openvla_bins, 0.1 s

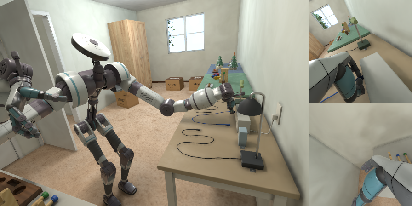R -355 35 539, 92 38 4, -27 72 -64, 119, tips 21 -14 152, 30 130 154, 6 130 155. L 600 74 1253, 25 92 30, -31 37 -88, 0, tips 24 -44 132, 27 -69 135, 9 -57 77. Base. Camera 609, -11 -93 -35

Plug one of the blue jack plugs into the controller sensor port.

128 128 128 128 128 128 255 128 128 128 128 128 128 128 128 128 130 128 127 128 125 128 0 128 126 127 128 129 127 128 128 128 128 128 128
